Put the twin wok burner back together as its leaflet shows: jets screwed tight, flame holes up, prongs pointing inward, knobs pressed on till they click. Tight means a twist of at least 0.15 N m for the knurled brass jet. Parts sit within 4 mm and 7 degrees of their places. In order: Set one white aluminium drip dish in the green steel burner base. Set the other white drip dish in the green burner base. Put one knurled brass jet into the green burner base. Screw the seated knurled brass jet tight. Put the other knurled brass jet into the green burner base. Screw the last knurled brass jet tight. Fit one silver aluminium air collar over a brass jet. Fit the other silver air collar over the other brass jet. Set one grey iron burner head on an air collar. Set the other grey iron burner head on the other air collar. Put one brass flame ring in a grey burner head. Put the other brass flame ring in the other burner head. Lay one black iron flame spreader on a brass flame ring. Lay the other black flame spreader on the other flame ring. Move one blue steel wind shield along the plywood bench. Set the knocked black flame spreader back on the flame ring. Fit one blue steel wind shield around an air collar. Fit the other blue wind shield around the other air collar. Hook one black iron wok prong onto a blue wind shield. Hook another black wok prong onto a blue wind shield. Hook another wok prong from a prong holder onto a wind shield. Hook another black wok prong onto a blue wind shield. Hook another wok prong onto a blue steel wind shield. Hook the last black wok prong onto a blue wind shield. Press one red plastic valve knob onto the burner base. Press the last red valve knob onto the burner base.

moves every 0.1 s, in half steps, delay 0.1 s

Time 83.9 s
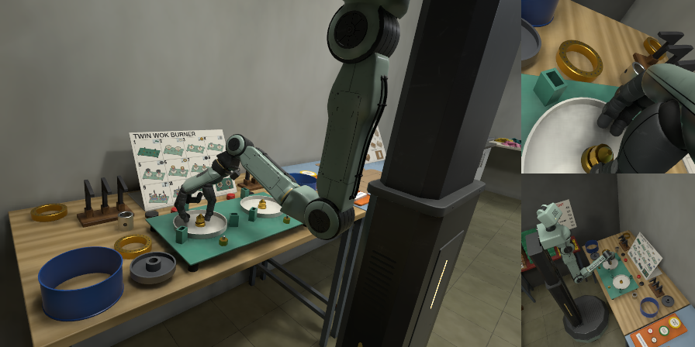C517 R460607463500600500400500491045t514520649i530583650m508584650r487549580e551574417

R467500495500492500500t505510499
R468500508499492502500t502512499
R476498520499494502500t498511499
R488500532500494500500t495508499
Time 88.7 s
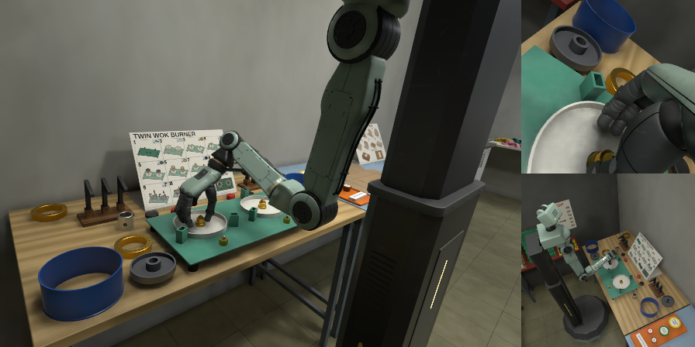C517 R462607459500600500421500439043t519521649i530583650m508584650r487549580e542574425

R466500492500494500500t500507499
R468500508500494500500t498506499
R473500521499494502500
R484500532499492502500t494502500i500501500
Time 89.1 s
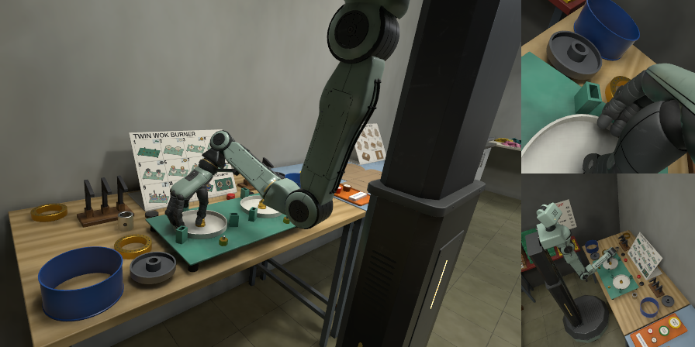C517 R456607457500600500424500435035t525529649i530582650m508584650r487549580e539573427

R499500537500492500500t494498501
R514502532500494500500t495496501
R527502523500494500500t497493501
R535500509500494500500t499492501
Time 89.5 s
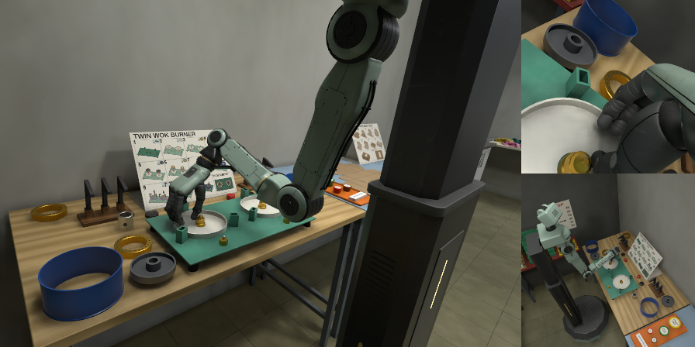C517 R454607463500600500428499431029t517535648i530583650m508584650r487549580e534572432

R539500495500494500500t502492501
R534502497500496500500t505495501
R525504507t507499501
R514504508t504501500
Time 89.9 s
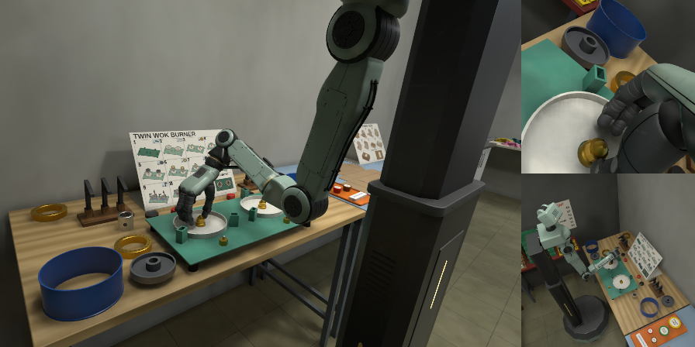C517 R462608464499600500431499428039t516525649i530583650m508584650r487549580e538573430

Rt502503500
Rt500503499
hold
R500498500t499502500i500498500
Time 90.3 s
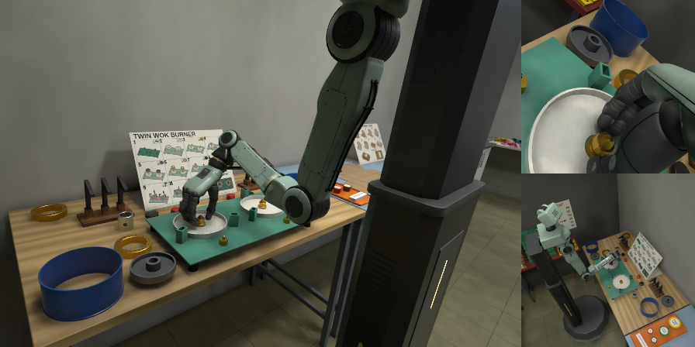C517 R464608465499600500431499428037t520527649i530583650m508584650r487549580e538573430

Rt500505500i500495500m500496500
Ri500494500
Rt500505500i500494500m500495500
Rt500504500i500494500m500495500
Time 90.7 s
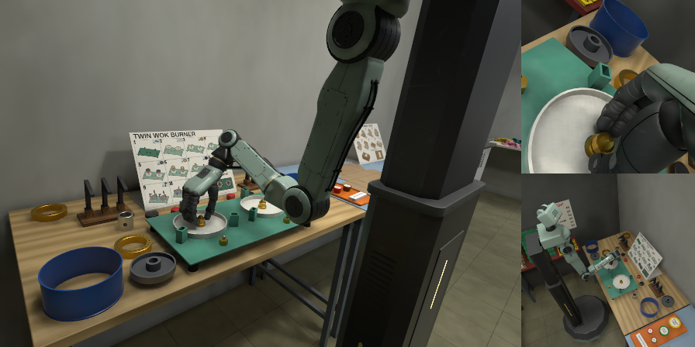C517 R464608465499600500431499428029t520532649i530579650m508581650r487549580e538573430

Rt500504500i500494500
Rt500504500i500494500m500495500
Rt500499499i500493499m500495500
Ri500499499m500495500
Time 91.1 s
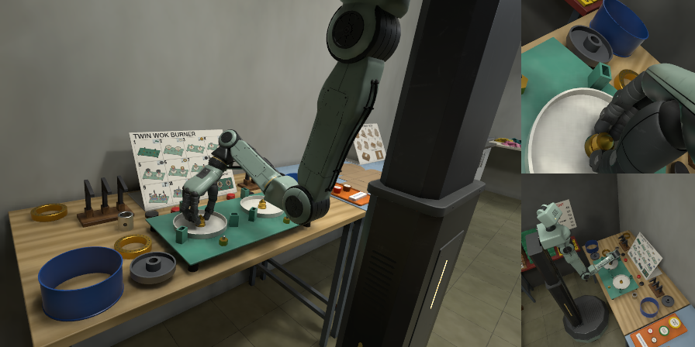C517 R464608465499600500431499428020t520535649i531573651m508576650r487549580e538573430

Rt501512497i499493498m500496498r500500499
Rt503530491i498486495m499490495r500500496
Rt504541484i497480492m499484492
Rt503533487i497483493m499487493r500500496
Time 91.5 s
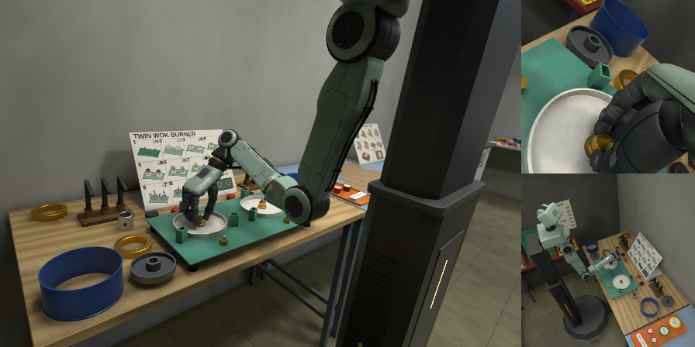C517 R463608465499600500431499428017t520536648i531571650m508573649r487549579e538573430

R498500499501526498500t503533487i496483493m499486493r500500497
R498500499501564498500t504537485i495481492m499483492r500500497
R500500500500584500500t505541482i495479491m499482492r500500497
R498500499499586502500t508541481m499482491r500501497
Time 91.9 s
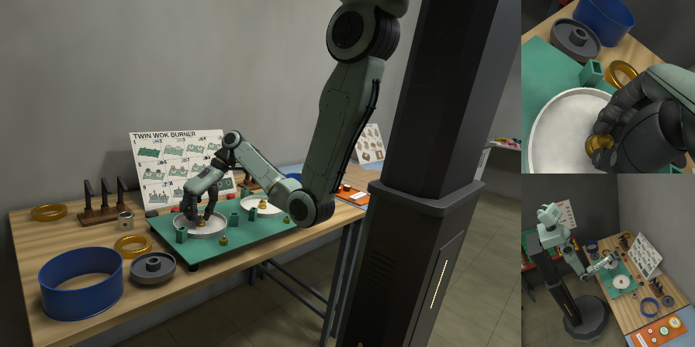C517 R464608465501600500416500446014t518538648i532570650m508573649r487549574e542574426

R497500501502578501500t510538483i495481492m499482491r500501497
R498500504502570501500t512532488i496487495m500485494r500501497
R498500504502566501500t515536485i496484493m500483492r500501497
R498498504502546501500t516540482i496482492m499481491
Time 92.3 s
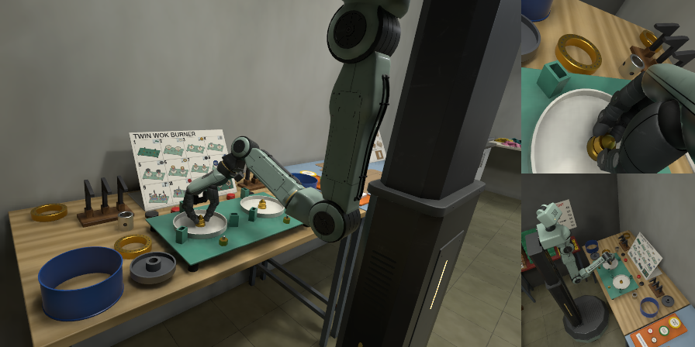C517 R464608465500600499400500503013t512539647i531567649m508574649r487550570e555574413

R500500504500520500500t517541481m498480490r500501498
Rt518541481r500501499
Rt519540481
Ri494482491
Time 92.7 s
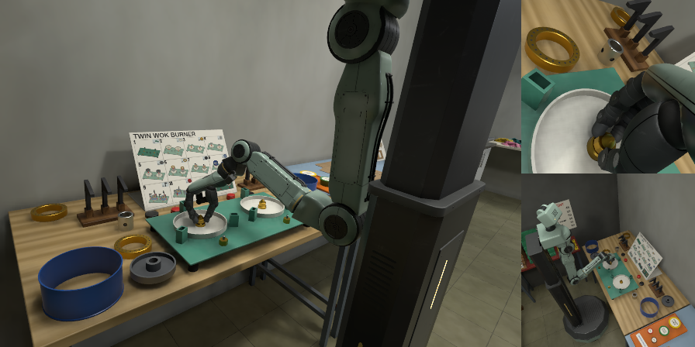C517 R464608465499600499403500523011t511540647i533566649m506574649r487551567e558574410

R498498504501518498500
R498498504501542498500t520540481
R499498506501556498500
R501498507502546501500t525540481m500479490
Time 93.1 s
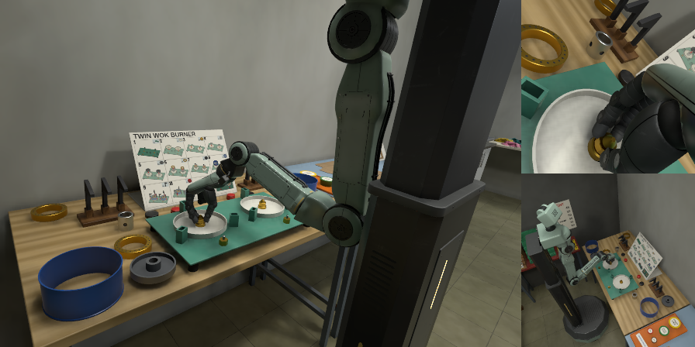C517 R463608464500600499409500541011t508540646i532565648m507575649r487551567e560574410

R501498507502524501500
Rt529541481m500477490
hold
hold
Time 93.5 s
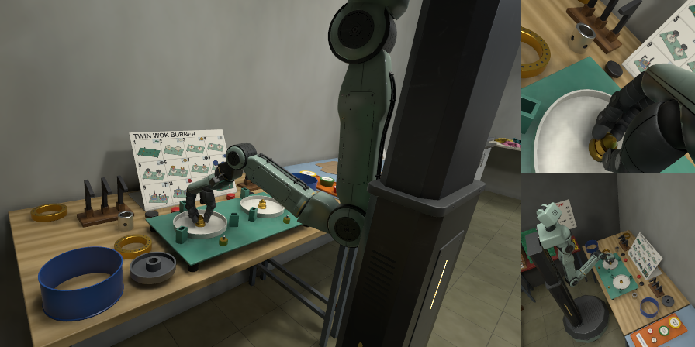C517 R463608464499600500416499554010t506541646i532564648m507576649r487551567e563573409

Rt517521494i497492497m499487495
Rt500499500i499500500m499499500
Ri500501500m499500500
R502498510t501499500m499500500
Rt502500500i500502500m500500499
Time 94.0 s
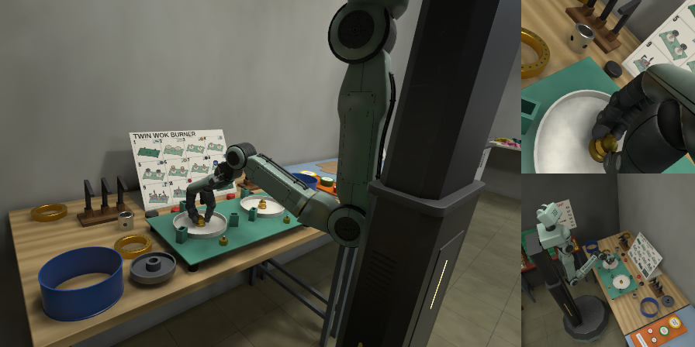C517 R463608464499600500416499554013t504539646i532564648m507578650r487551567e563573409

Rt502499500m500501499
Rt503495500i500506500m500504499r500500501
Rt509490502i501516501m501509500r500498506
Rt513488502i499521500m501511500
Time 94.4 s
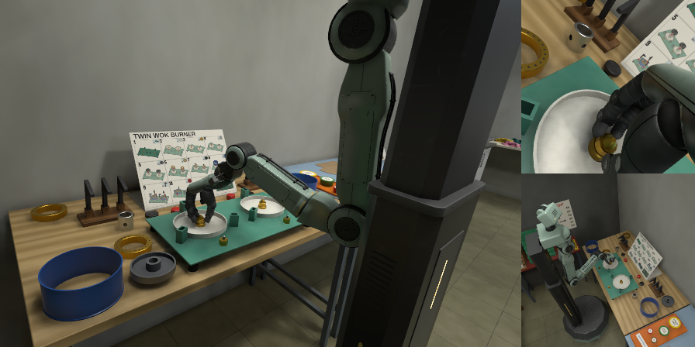C517 R463608465499600500417499555020t507536646i533569649m507581649r487551568e563573409

Rt510493502i497517501m501506501r500499506
Rt505498501i498506501m501501501r500499506
R500500496t502501501i499498501m500498501r500499506
Rm500497500
